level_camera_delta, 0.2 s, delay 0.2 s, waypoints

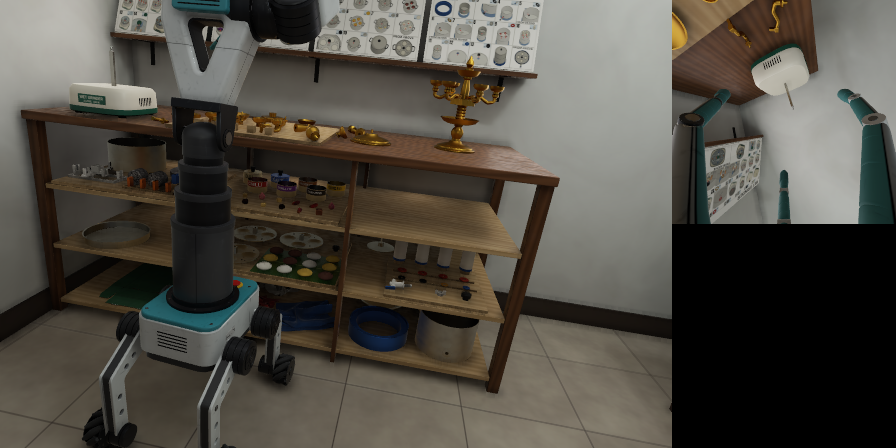R -496 -116 1558, -82 49 31, -58 -65 -49, 175, tips 0 -96 200, 83 48 200, -83 48 200. Base. Camera 1016, 3 33 94, 100 -10 0

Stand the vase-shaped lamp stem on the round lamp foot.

R500530440554419460500t500500500i500500500m500500500 B500500500
